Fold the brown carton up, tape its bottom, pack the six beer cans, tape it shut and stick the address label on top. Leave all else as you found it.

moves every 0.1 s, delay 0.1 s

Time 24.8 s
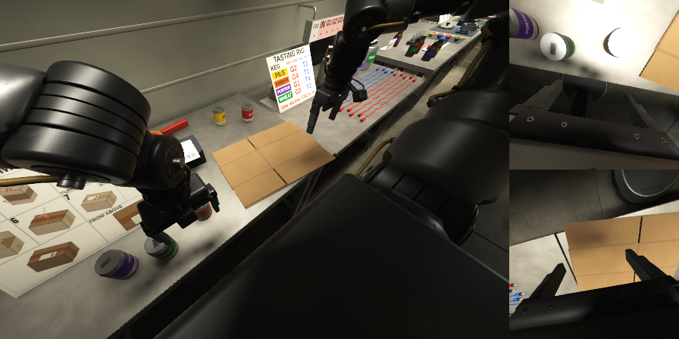C551 R557591371500600500422500437110e604502333 L465598287500600500578500563110e411505268 E461551

hold
R500499500 L500499500
R500495500e500495500 L500495500e500495500
R500490500e500490500 L500490500e500490500
R500485499e500485500 L500486499e500485500
R500482499e500482500 L500482499e500482500
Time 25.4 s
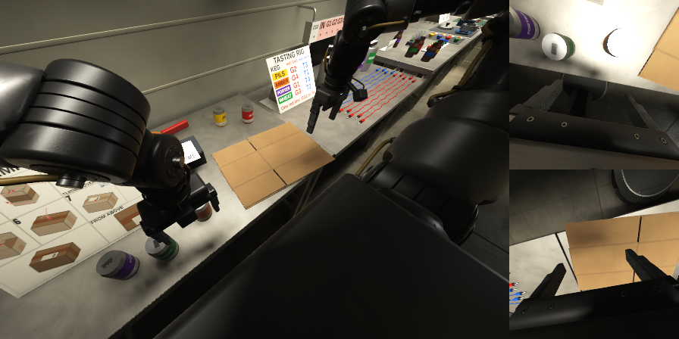C551 R557590371500600500422500437110e604501333 L465598287500600500578500563110e411504267 E461551

R500477500e500479499 L500477500e500479499
R500475500e500478499 L500475500e499477498
R500476499e500478499 L500477499e500478499
R500477499e499478499 L500478499e500478499
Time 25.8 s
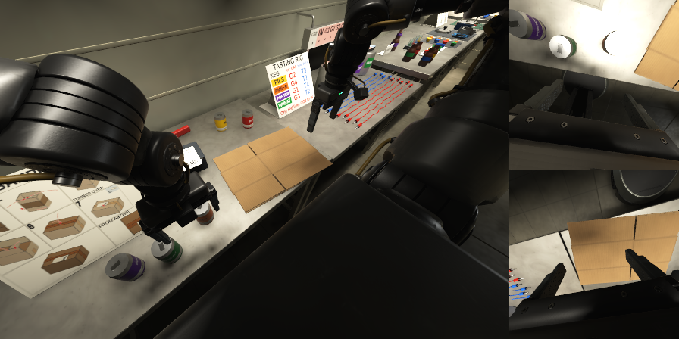C551 R557589371500600500422500437110e604502333 L465597287500600500578500563110e411504267 E461551

R500480500e499479500 L500480500e500480500
R500480500e500480501 L499480500e500480500
R500480500e500480501 L499479500e500479500
R499478500e500479500 L500478500e500478500
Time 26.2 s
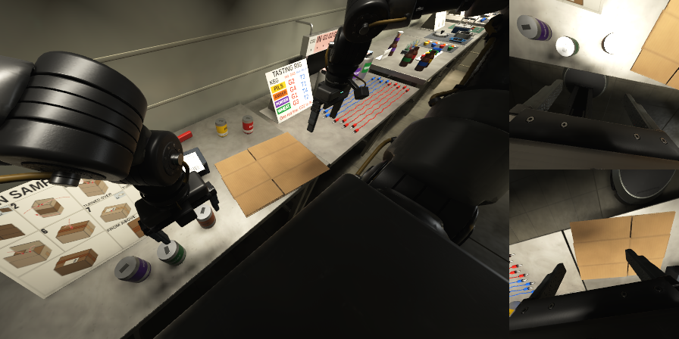C551 R557589371500600500422500437110e604500333 L465597287500600500578500563110e411502267 E461551

R500479500e500479500 L500479500e500480501
R500479500e500478500 L500479500e500479500
R500480499e500479500 L500480500e500480500
R500479499e500479500 L500479500e500479500
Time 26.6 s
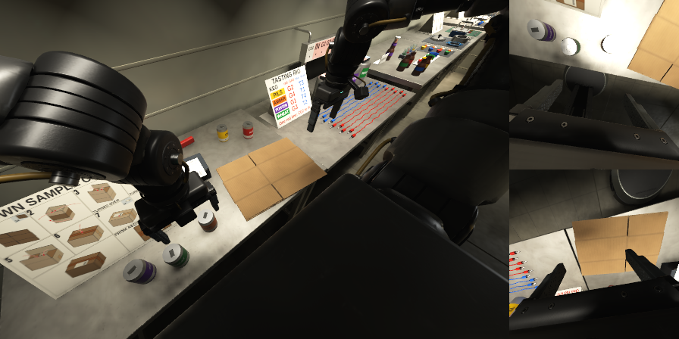C551 R557589371500600500422500437110e603501333 L465597287500600500578500563110e411504267 E461551

R500479500e500480501 L500480500e500480500
R499479500e500480500 L500479499e500479500
R500481500e500480500 L500480499e500480500
R500480500e500480500 L500480500e500480500
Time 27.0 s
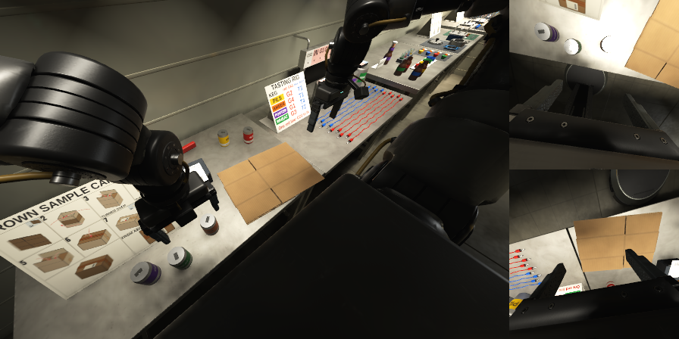C551 R557589371500600500422500437110e603500333 L465596287500600500578500563110e411503267 E461551

R500479500e500480500 L500480500e500480500
R500480499e500480500 L500480500e500480500
R500479499e500479500 L500479500e500479500
R500479500e500479500 L500480500e500480500
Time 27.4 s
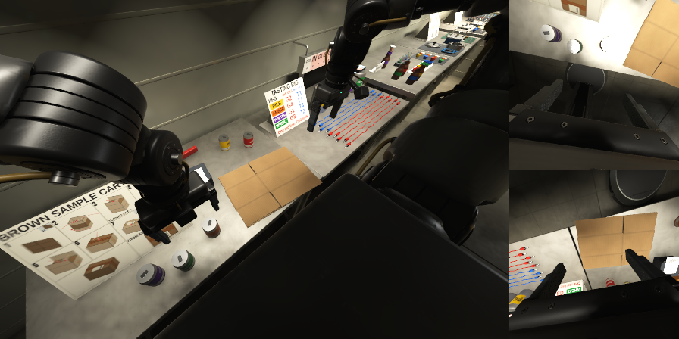C551 R557589371500600500422500437110e603501333 L465596287500600500578500563110e411504267 E461551

R499480500e500480501 L500481499e500480500
R500481500e500480501 L500481499e500480500
R500480500e500480501 L499480500e500480501
R500482500e501481502 L500482500e500482502
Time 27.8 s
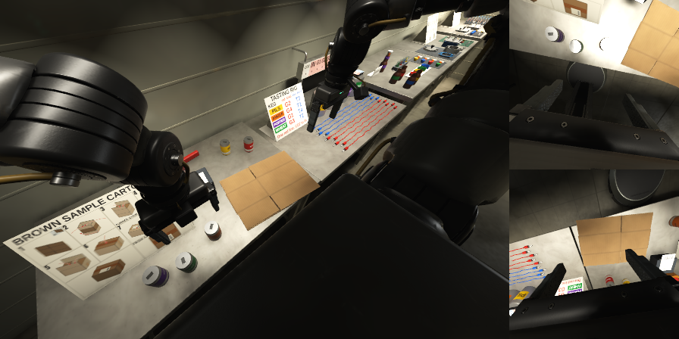C551 R557589371500600500422500437110e603501333 L465597287500600500578500563110e411504267 E461551

R500487499e501485502 L500487500e500485503
R500492499e500490501 L500492500e500491501
hold
hold
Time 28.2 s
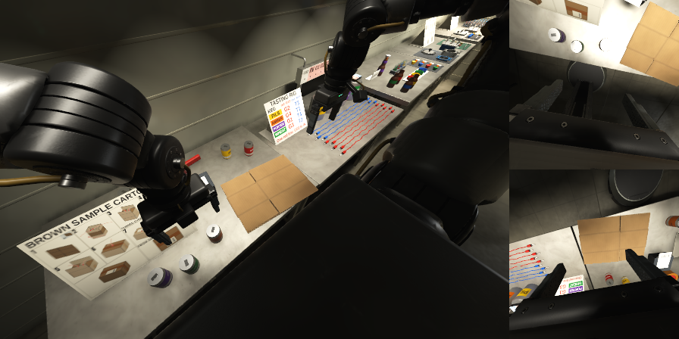C551 R557591371500600500422500437110e604502334 L465599287500600500578500563110e411505268 E461551

hold
hold
E502500
E519500
E548499
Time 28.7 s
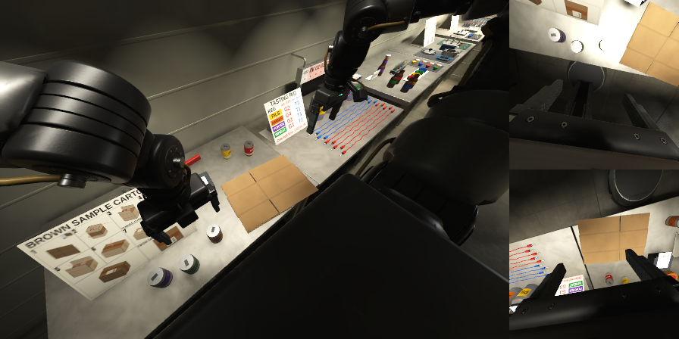C551 R558591370500600500422500438110e604502333 L466598287500600500578500562110e412505268 E462551

E582498
E606497
E614497
E604497
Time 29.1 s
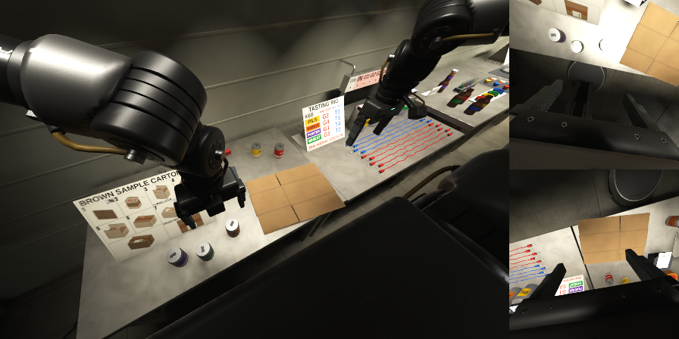C551 R602591343500600500405500468110e632502292 L487598296500600500595500532110e429505296 E481551

E576498
hold
hold
hold
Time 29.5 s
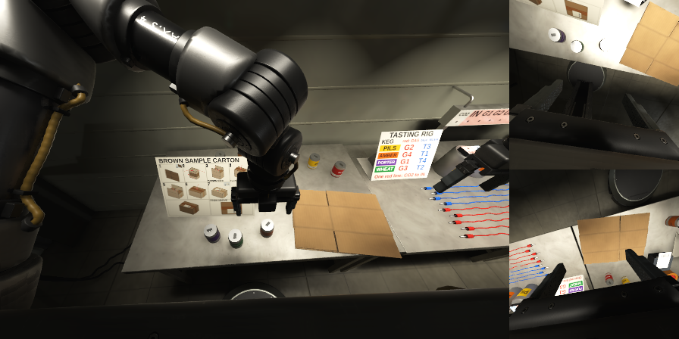C550 R631591306500600500400500498110e645502249 L507599297500600500600500502110e453505314 E499550

hold
hold
hold
hold
B499500498
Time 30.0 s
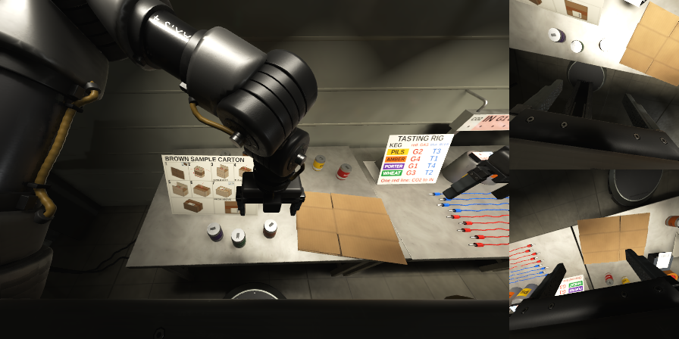C550 R633591304500600500400500500110e645502246 L509599297500600500600500500110e454505315 E500550

B498500492
B496500483
B493500473
B490500465
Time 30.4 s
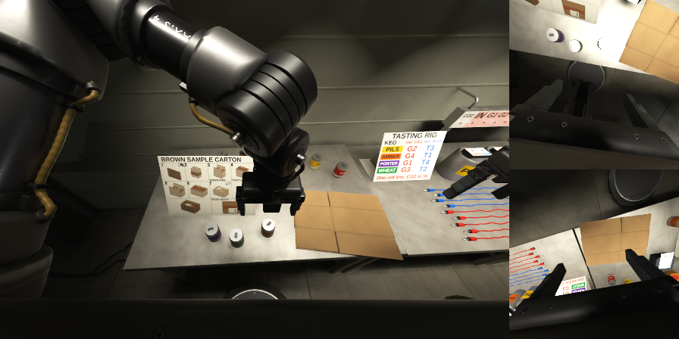C550 R633591304500600500400500500110e646502245 L509599296500600500600500500110e455505314 E500550

R502500497 B488500457
B486501449
B484501442
B482501437
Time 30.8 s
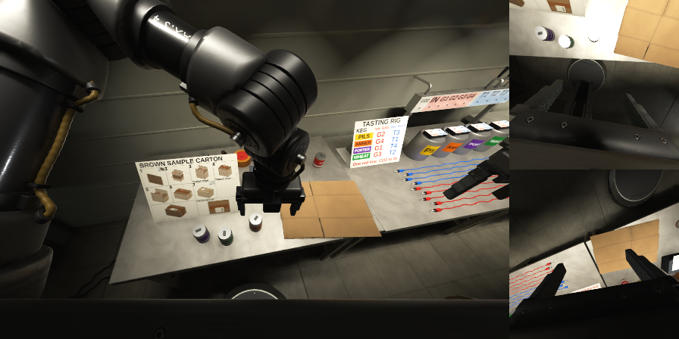C550 R633591304500600500400500500110e645503250 L509599297500600500600500500110e452505315 E500550

R500499498 B481501433
B480501427
L500499498 B479502423
B477502421
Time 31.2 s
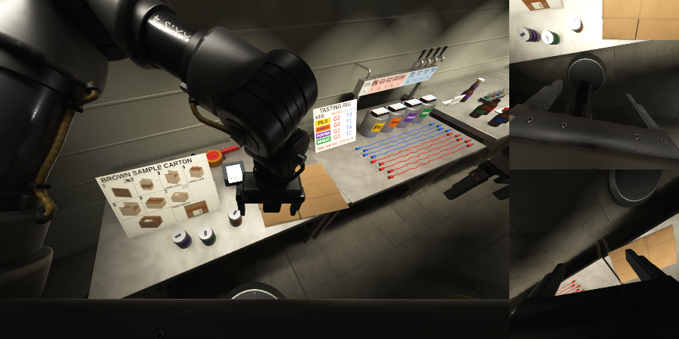C550 R633591303500600500400500500110e645503245 L509599296500600500600500500110e454505315 E500550

B477502421
B477502419
B478502419
B478502421
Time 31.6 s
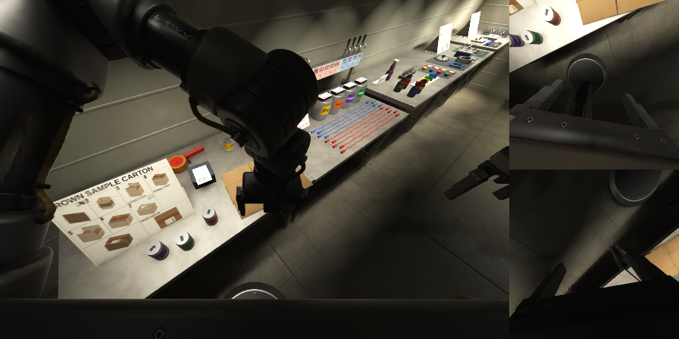C550 R633591303500600500400500500110e645503245 L509598296500600500600500500110e454505315 E500550

B479502425
L499500500 B480502428
B480501432
B482501437
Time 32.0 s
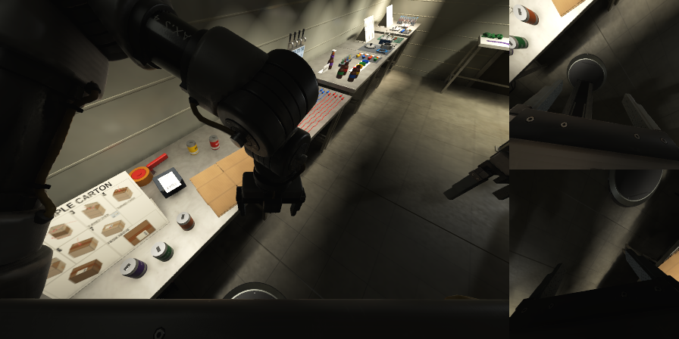C550 R633591303500600500400500500110e645503245 L509598296500600500600500500110e454505315 E500550

B484501442
B486501448
B488501456
R498500502 B490501465
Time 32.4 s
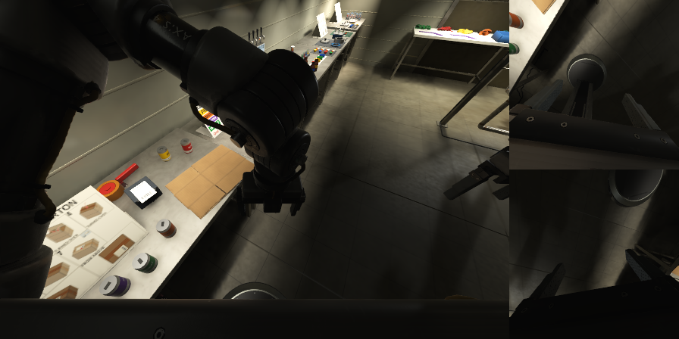C550 R633591303500600500400500500110e645503246 L509598297500600500600500500110e454505316 E500550

B492501473
B495501481
L498500501 B498500490
R499500502 B502500499
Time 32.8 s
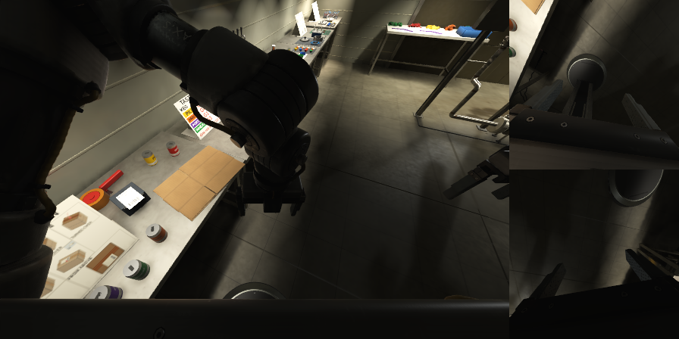C550 R633591304500600500400500500110e645503247 L509598297500600500600500500110e454505316 E500550

B510501508
B521501518
B532501525
R498501507 L498502506 B542501532
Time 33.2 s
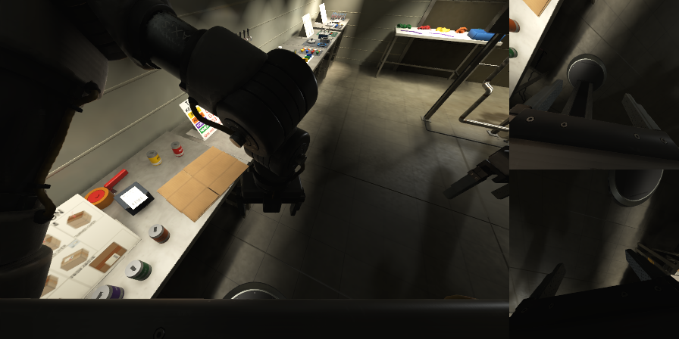C550 R633591304500600501400500500110e645503248 L509598297500600501600500500110e454505317 E500550

R498501506 B550502540
B557503548
R498499502 L498500501 B562503552
B565503553
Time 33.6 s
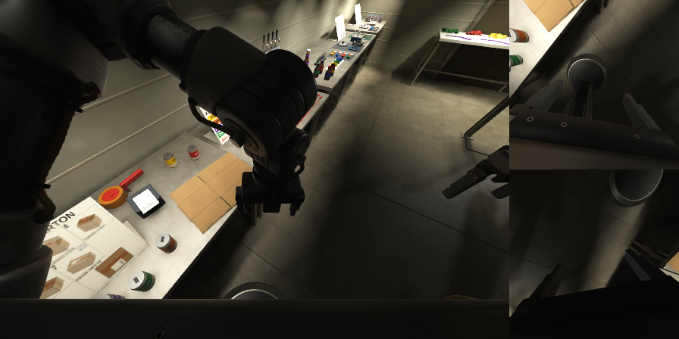C550 R632591304500600500400500500110e645502240 L508599297500600500600500500110e455505313 E500550

B566503556
B566504557
B562503555
B557503548
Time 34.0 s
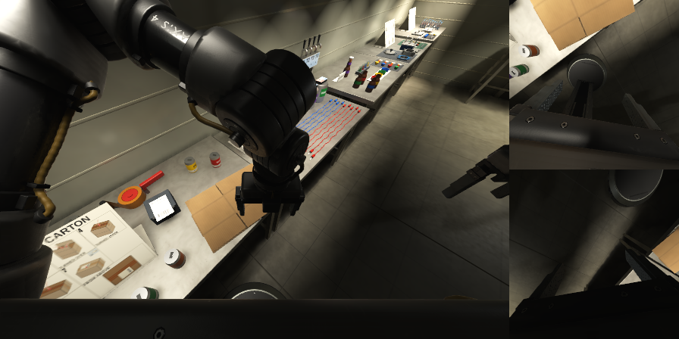C550 R632591304500600500400500500110e645502239 L508599297500600500600500500110e456505312 E500550

B549502542
B541502535
B531501527
R500499495 B521501517
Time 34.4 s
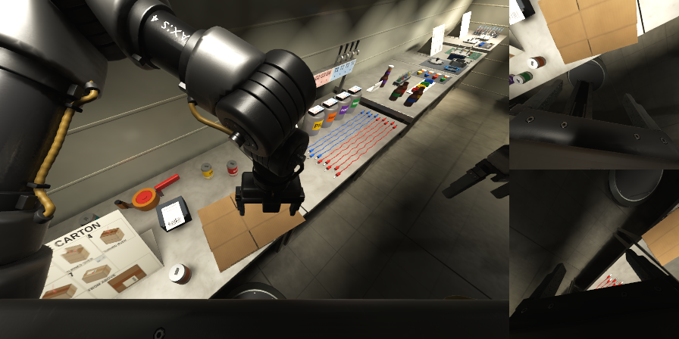C550 R632591304500600500400500500110e645502242 L508599296500600500600500500110e455505313 E500550

R501499494 L501499496 B510501508
hold
hold
hold
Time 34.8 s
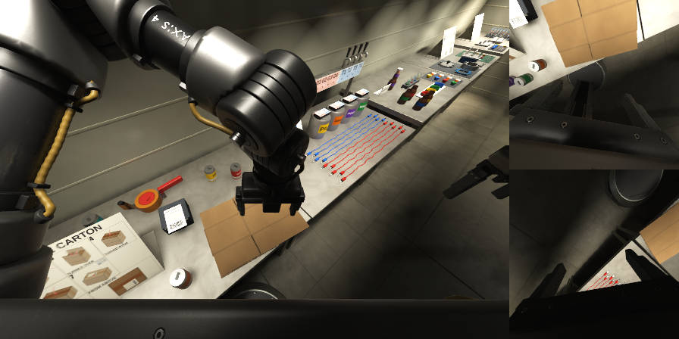C550 R633591304500600500400500500110e645502246 L508599296500600500600500500110e454505315 E500550

hold
hold
hold
hold
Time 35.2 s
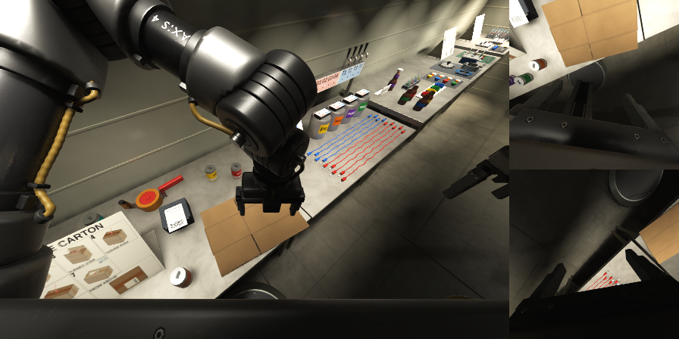C550 R633591304500600500400500500110e646502245 L509599296500600500600500500110e454505315 E500550

hold
hold
hold
R498501500505498503460 L497503501499490500460 B500500500
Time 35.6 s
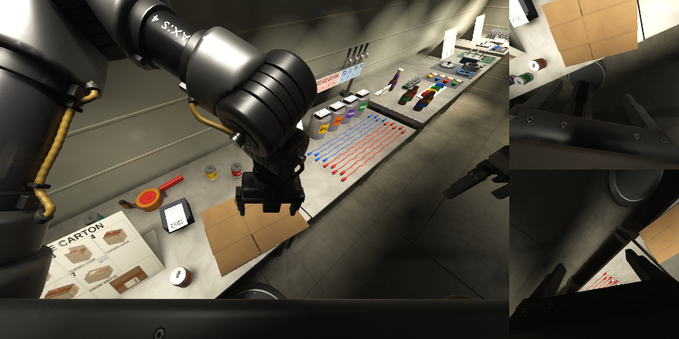C550 R633591304500600500400500500110e645502246 L508599297500600500600500500110e454505316 E500550

R497503500511497507460 L494506502498478501460
R495507499516495509460e518530456 L491509501498469502460
R494510498519493510460e510522452 L490512501498464502460
R490513498522491511468e503517450 L487515502497461502500
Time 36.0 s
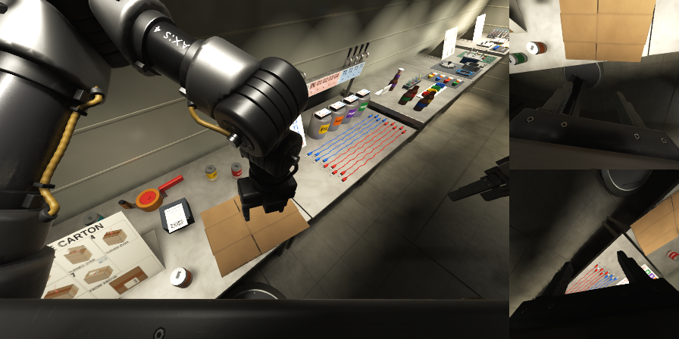C550 R631594303487597521401489492070e651513229 L505602297499600497591503541061e451510318 E500550

R485516501524490511500e500516450 L483518503497458503500
R481520503526489510500e498515458 L480521504498456503500
R478526507528488509500e501520470 L479523505499453504500
R475532510530487506500e507531485 L478524505499451505500
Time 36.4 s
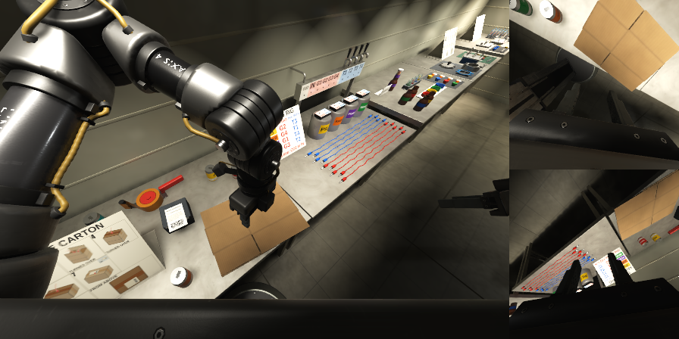C550 R625601305470583548406482472050e652518215 L499610299498600492555507583050e447516322 E500550

R471536515529486502500 L479525504499450505500
R468539519526486497500 L478526504499449506500
R468538523521487493500 L476526504500450506500
R466538525517488490500 L474527504500449506500e481522505
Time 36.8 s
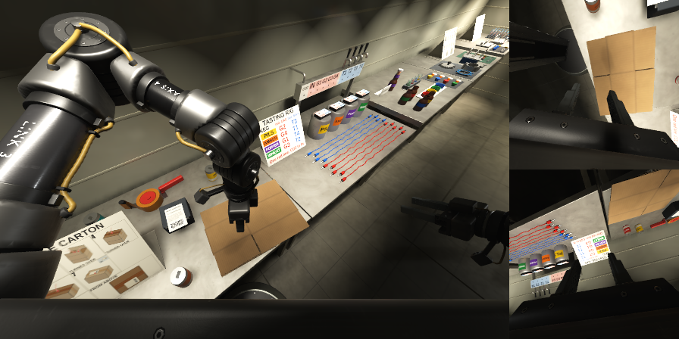C550 R612616312457559569414497449050e656534215 L489621300497599489483510598050e439526327 E500550

R466536526513489488500 L475526504501449506500
R465536527511488486500 L475527503501449506500
R466535528508488484500 L476526503502450506500
R466534530506488482500 L476526503502449507500
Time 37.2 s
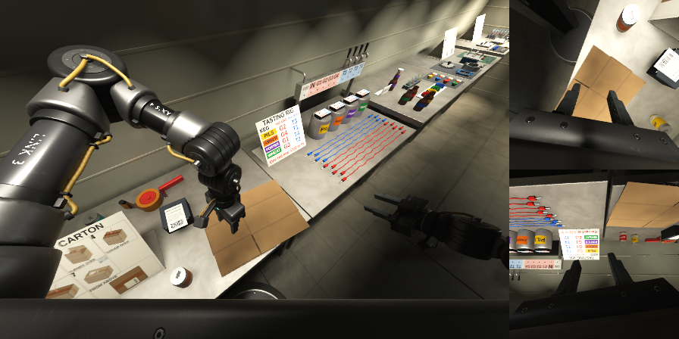C550 R596633325455554571429526435050e660557239 L477634302497599488415504552050e427539329 E500550

R467532531503488481500 L475526503502449507500e480521500
R466531531501488480500 L475526503503450506500e479519499
R466530531499487478500 L475526503503450505500
R466530531496485477500 L475526503503449505500
